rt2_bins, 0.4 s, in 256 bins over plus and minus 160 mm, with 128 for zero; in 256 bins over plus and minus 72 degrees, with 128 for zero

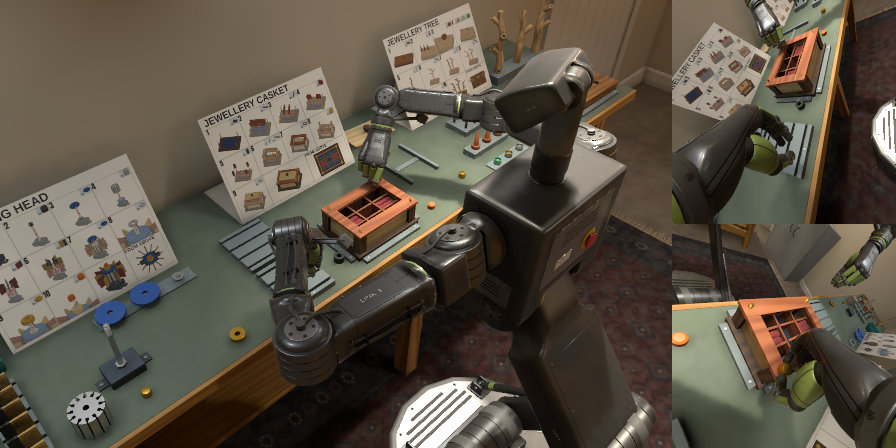R 536 -93 79, 6 2 -100, -54 84 -2, 9, tips 17 28 107, 18 62 108, 7 43 74, -10 41 66, -21 39 59. L 371 279 125, -1 -1 -100, -64 77 0, 13, tips 15 -33 124, 23 -61 125, 6 -61 126, -9 -40 66, -21 -39 59. Base. Camera -391 886 1125, 56 -50 -67, -67 -74 -1

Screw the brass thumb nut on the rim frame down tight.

0 129 127 128 132 131 53 255 129 135 125 129 124 125 128 128 125 128 128 125 129 129 125 128 128 128 128 128 128 219 128 128 128 128 128 128 128 128 128 128 128 128 128 128 128 128 128 128
